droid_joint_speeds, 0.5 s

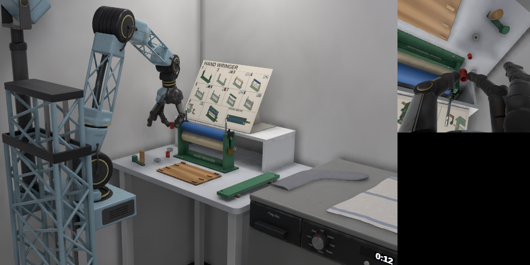R joints 12 11 32 110 -4 50 -91, 628 182 173, 16 10 -98, -38 92 3, 15, tips 0 -21 175, 30 96 176, 0 18 178, -30 100 174. Torso joints 288. Camera -938 -1503 754, 69 67 -26, 70 -72 0

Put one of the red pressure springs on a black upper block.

[-0.09, 0.12, -0.05, -0.52, -0.09, 0.40, 0.25, 1.00, 0.000, 0.000, 0.000, 0.000, 0.000, 0.000, 0.000, 0.000, 0.000, 0.000, -0.003, 0.002, 0.000]
